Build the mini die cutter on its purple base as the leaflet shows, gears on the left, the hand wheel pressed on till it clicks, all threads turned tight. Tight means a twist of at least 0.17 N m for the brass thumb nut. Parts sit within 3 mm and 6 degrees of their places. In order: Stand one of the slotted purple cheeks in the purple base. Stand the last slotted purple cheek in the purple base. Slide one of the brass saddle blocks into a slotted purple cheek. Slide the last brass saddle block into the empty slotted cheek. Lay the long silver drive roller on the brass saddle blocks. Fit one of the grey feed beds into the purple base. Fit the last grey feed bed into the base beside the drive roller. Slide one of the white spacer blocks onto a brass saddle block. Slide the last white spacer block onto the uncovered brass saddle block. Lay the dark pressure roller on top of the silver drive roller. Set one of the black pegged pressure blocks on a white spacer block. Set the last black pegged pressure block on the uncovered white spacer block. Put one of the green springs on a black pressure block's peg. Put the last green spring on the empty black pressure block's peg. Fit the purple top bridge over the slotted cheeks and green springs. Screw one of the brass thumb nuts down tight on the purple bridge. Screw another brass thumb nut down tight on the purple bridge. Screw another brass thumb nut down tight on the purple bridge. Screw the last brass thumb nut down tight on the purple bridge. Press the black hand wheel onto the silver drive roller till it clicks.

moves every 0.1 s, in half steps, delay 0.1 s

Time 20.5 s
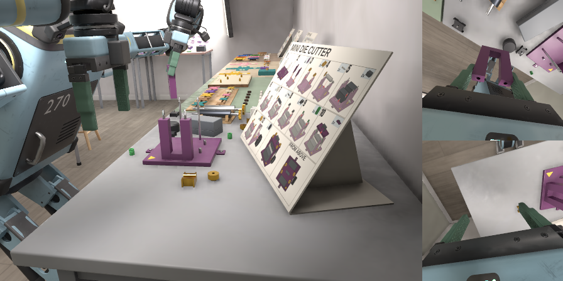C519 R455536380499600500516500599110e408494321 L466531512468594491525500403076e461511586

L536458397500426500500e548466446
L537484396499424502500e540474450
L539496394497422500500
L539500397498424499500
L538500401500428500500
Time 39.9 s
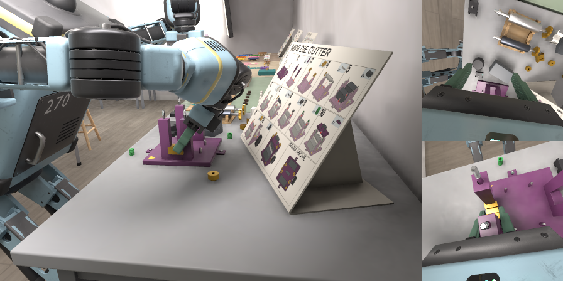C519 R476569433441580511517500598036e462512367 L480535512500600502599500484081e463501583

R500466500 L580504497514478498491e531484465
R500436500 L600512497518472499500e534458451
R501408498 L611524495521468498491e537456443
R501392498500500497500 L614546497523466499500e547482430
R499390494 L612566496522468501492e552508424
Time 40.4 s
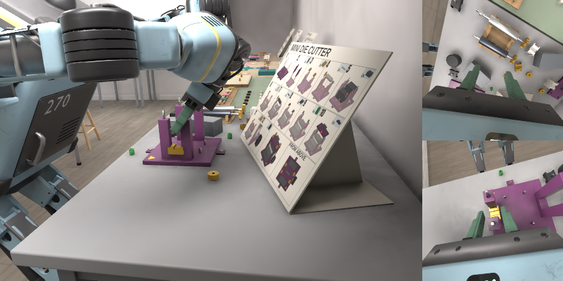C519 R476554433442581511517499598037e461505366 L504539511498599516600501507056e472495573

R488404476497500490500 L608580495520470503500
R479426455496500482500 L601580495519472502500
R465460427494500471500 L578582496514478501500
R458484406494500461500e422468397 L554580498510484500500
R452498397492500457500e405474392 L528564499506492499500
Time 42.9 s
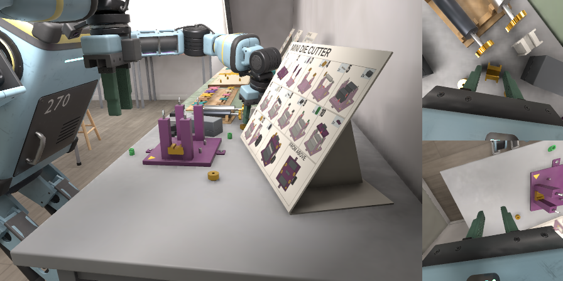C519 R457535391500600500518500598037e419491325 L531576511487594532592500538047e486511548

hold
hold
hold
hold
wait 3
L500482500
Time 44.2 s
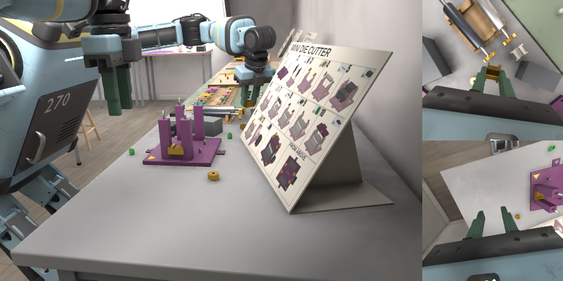C519 R458535391499600500518500598037e419491325 L526558512488594531592499538027e484502552

L374446526502502501500e451444573
L368476527e453474570
L365510527500502503500e457498565
L368530527500502503500
L369552525500502503500
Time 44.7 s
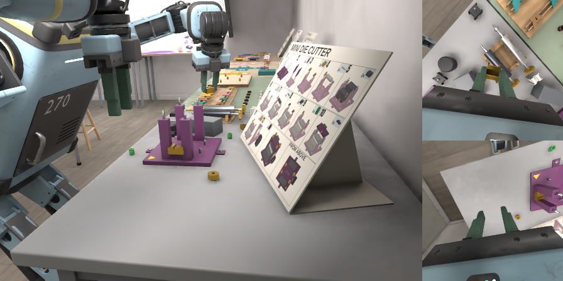C519 R457535391499600500518500598037e419491326 L492550518489594532593499536027e472491570

L379570522500502503500
L407576518e488536523
L437576511e496532515
L469564505499500502500e503528502
L489550502e506524499
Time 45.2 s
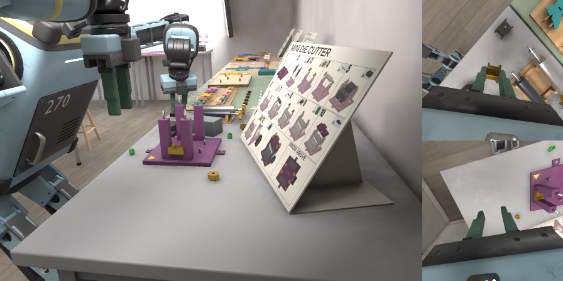C519 R457535391500600500518500598037e418491326 L468569523489594533594499535027e467499579

L498534499e506516495
L501524498
L500516500
L500510500
hold
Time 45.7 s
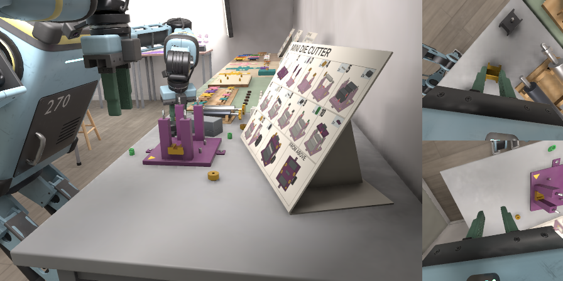C519 R457535391500600500518500598037e419491326 L468576523489594532594500534027e468504579

hold
L500502500500500500515
hold
hold
hold
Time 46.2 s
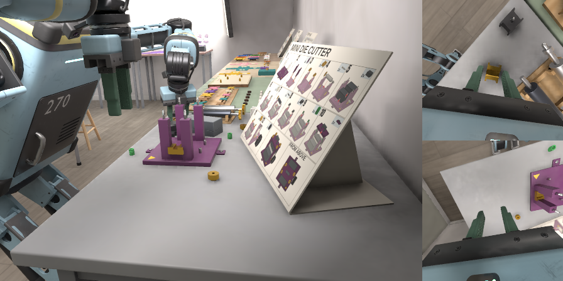C519 R457535391499600500518500598037e419491326 L468577523489594532594500534042e469504579

L500498500
L500484500
L500470500
L500464500503500500500
L500466500508500503506
L501478496521500508500
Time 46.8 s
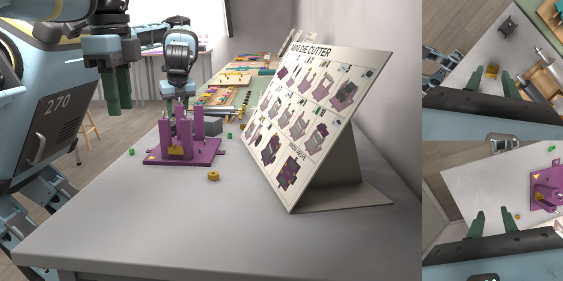C519 R457535391500600500518500598037e419491326 L467571523489594534594499534042e468502579

L502490494533500512500
L504496495533500512500e548492429
L502496497526500509500
hold
L500500500504500501500
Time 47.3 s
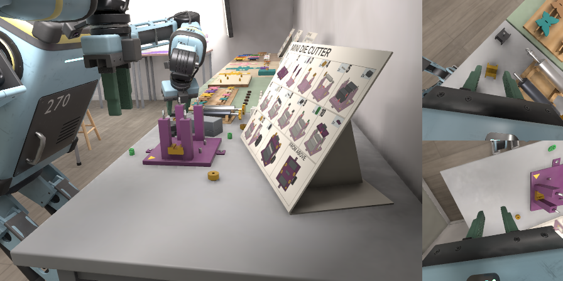C519 R458535391499600500518500598037e419490326 L468568521480581555594500534048e478499565

hold
hold
hold
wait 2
L499514502
L499530502499502502500
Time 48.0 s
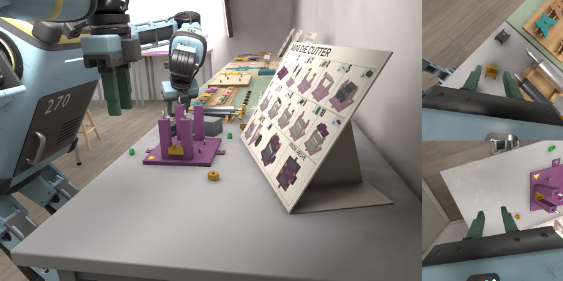C519 R457535391500600500518500598037e419490326 L468568522480581555594499534048e478499564

L499536502
L500532500
L498520499
hold
L500502500
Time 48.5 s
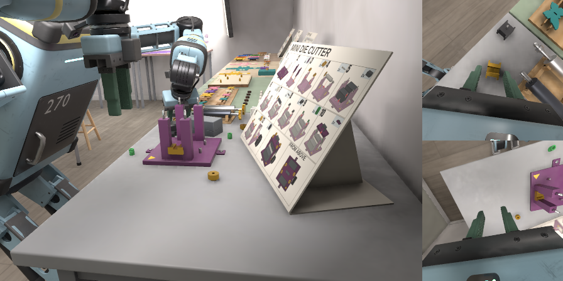C519 R457535391499600500518500598037e419490326 L468576522480581555594500534048e479503563

L500500500500500500467
hold
hold
hold
hold
hold
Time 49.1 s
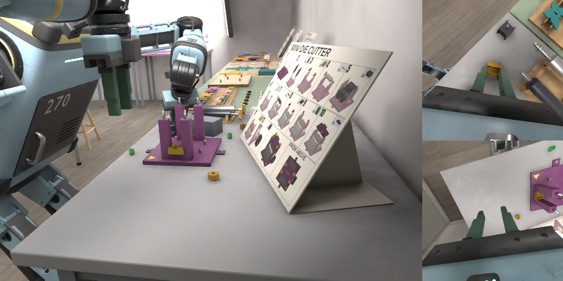C519 R457535391500600500518500598037e419490326 L468576522480581555594500534027e479504563

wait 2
L500484500
L500462500
L504430491500494500500e491440498
L507404478500486500500e490416487
L514388451500472500500e494420471
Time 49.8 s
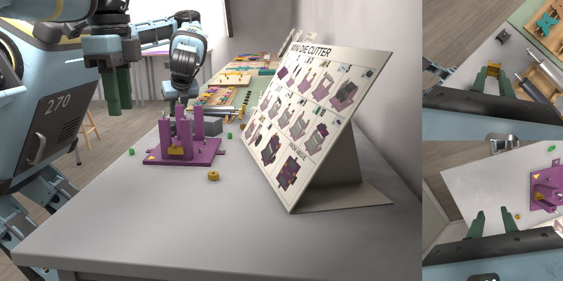C519 R457535392499600500518500598037e419491326 L468565521479581554593500536027e478498564

L520388425502458501500e503436455
L527396403502444501500e510446436
L531414388500438500500
L535442379500432500500
L536472377500430500500
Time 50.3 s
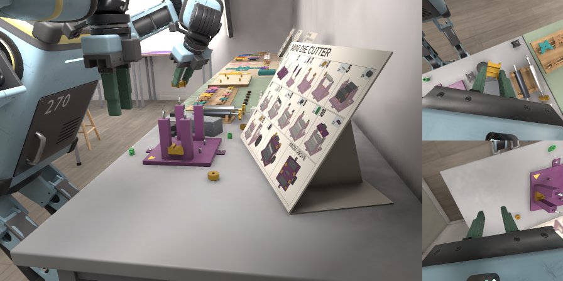C519 R457535391499600500518500598037e419491326 L475538497457581539567500574027e479481551

L537494380500432500500
L532510389500438500500
L525524416500454500500
L517532448500470500500
L508524476
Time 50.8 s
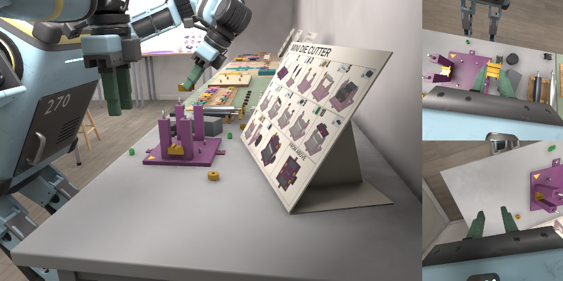C519 R457535391499600500518500598037e419491326 L483538470443581512521500598027e484483533

hold
L501502498500498497500
hold
L502500501500500500500
hold
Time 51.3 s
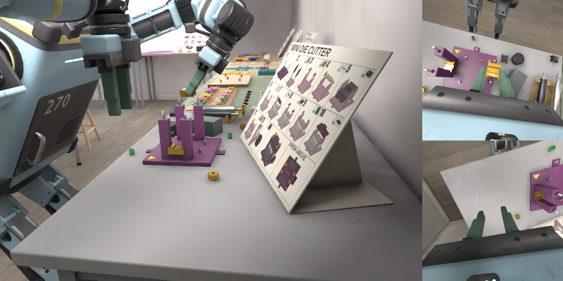C519 R457535391500600500518500598037e419491326 L484541468443582510517500599027e485485532

hold
hold
L498504503495500506500
L499510504489500512500
L501516506485500514500
L499520504486500512500
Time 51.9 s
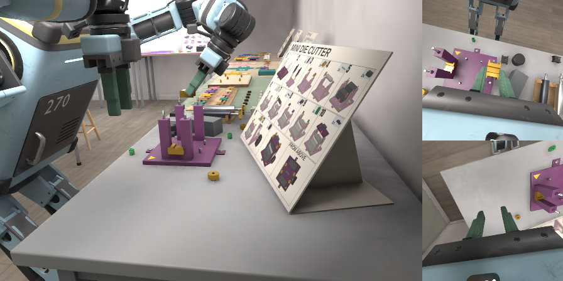C519 R457535391500600500518500598037e419491326 L484542468439579507517505598027e486487534

L499522502
L499520502498500503500
L500514500
L500510500
L501506498
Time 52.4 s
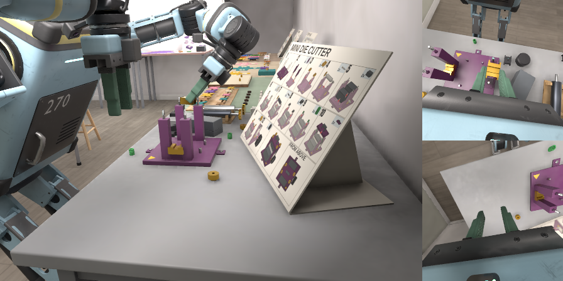C519 R457535391499600500518500598037e419491326 L484547469435576502517512598027e487492536

L502502497
L505502494
L505502494
L502504494504500498500e498488489
L500506497508500493500e498488489
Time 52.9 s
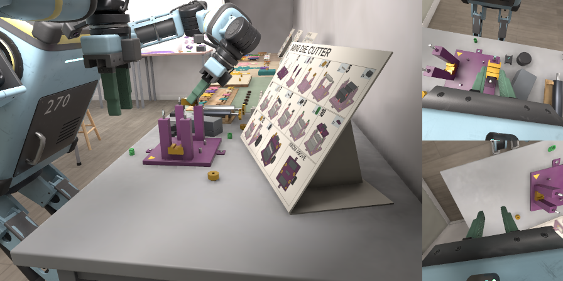C519 R457535391500600500518500598037e419491326 L484547468435576502517512598027e487493535

L498504499510500490500
L499506502510500490500
L499504502510500490500
L499506502508500493500
L497502500504500495500
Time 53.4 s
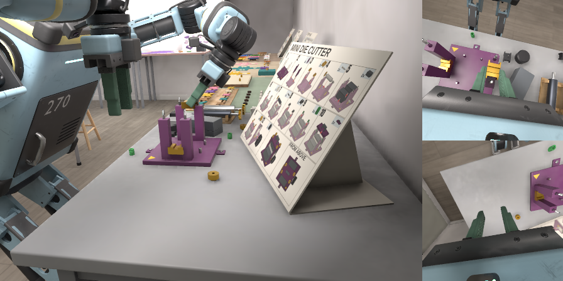C519 R457535391500600500518500598037e419491326 L484549468441580508517502598027e487490532

hold
hold
L500500500
L500502500
L500514500
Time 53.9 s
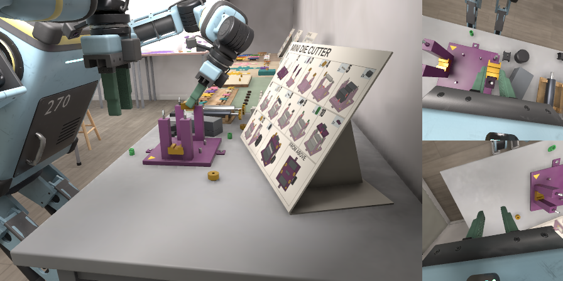C519 R457535391499600500518500598037e419491326 L484550468443581510517500599027e486489532

L500530500e504510495
L500548500e506518492
L500556500e507524490
L500560500
L500556500
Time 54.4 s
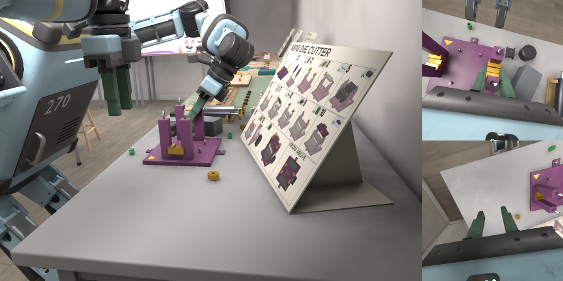C519 R457535391499600500518500598037e419491326 L484560468443581510517500599027e488493531

L500540500
L500528500
L500514500
hold
hold
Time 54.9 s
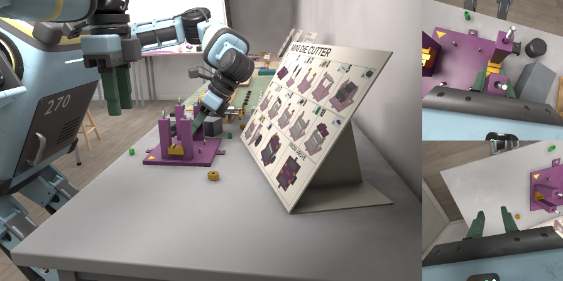C519 R457535391500600500518500598037e419491326 L484568468442581510517500599027e489499530

L500504500500500500510
hold
hold
hold
L499490502
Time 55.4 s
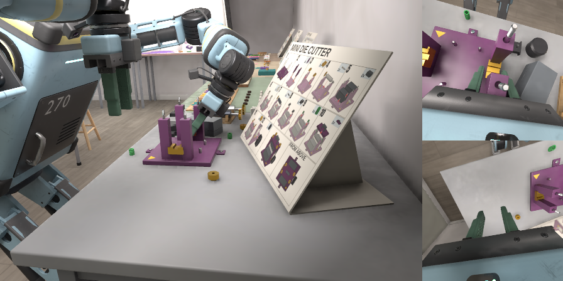C519 R457535391499600500518500598037e419491326 L484569468442581510517500599037e489499530

L500474500
L500446500
L500414500e490452507
L502398501500502500500e486442505
L502404501e486448502
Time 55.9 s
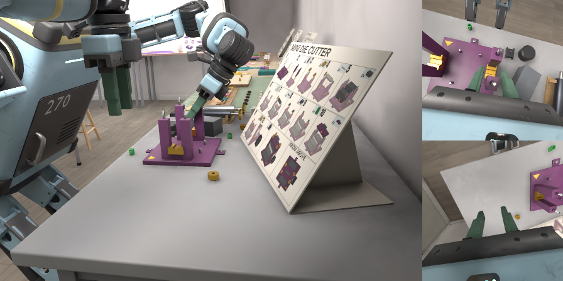C519 R458535391500600500518500598037e419491326 L484555468443581510517500598037e488493531

L504428511501512498503
L508458526499530494500
L512484541496548492505
L518496556496564489500
L522500564494572488500e493490522
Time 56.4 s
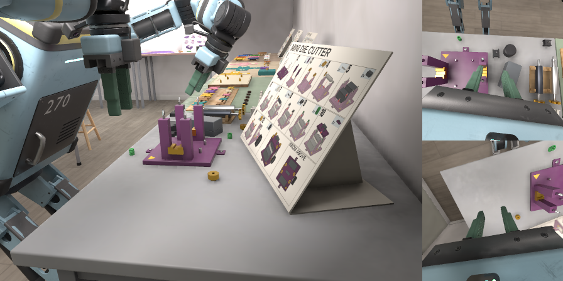C519 R457535391499600500518500598037e419491326 L486541475451584523543501590042e485484533

L524502565491574488500e491488533
L525502563490576490504e489492542
L526502562489576492500e487496550
L526502559488576493500e485502561
L524500558486576495500e480506570
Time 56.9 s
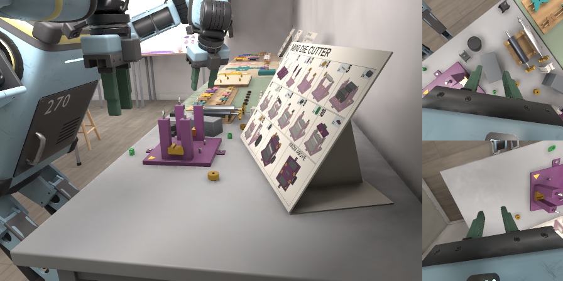C519 R457535391500600500518500598037e419491326 L492542492483591538591500541046e482482543

L523502557487576498500e476510577
L522500554486576499500e469512582
L521502553486576502503e464518585
L519502554486576505500e458524586
L518502553488576506500e455528581
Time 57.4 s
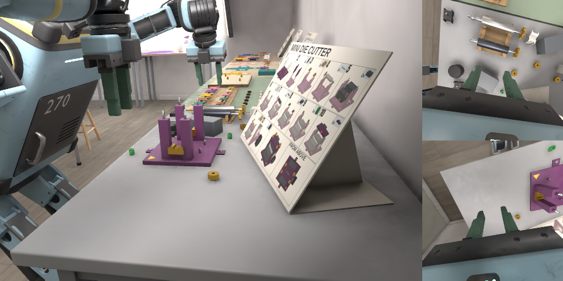C519 R457535391500600500518500598037e418491326 L498542507508596528596500472049e475486563

L518500553487576508500e449530579
L517500555488576509500e445530574
L515500554490576510500
L515502554492578511500
L513502552495578514500
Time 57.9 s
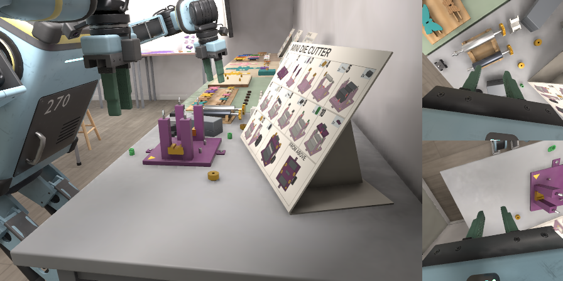C519 R457535391500600500518500598037e418491326 L503542521514599509555499417049e462494583

L513512557496578515500
L513530557496576515500
L511552553499570514500e478526519
L507574545502560511500e486522512
L506576532501544508500
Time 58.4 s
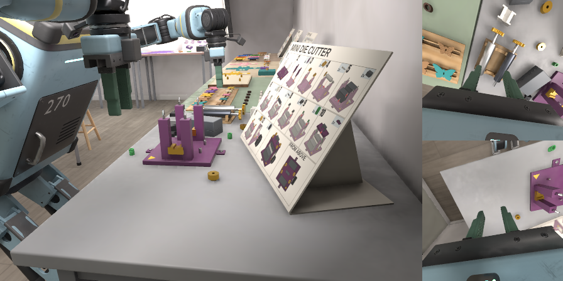C519 R457535391500600500518500598037e419491326 L506551536503600499490500400049e453501592

L504558518500524503500
L500536507500510500500
hold
L500502500500500500500
hold
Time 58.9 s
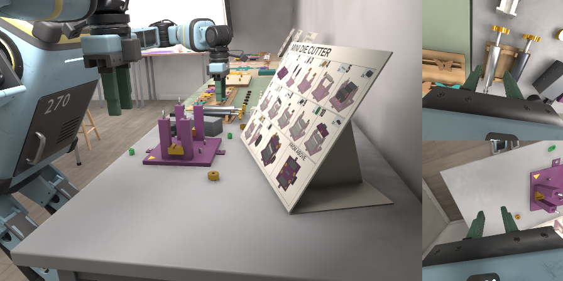C519 R457535391500600500518500598037e419490326 L506562539501600500474500403049e451505594

hold
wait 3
L499512502
L498526503
L498538503
L499542502
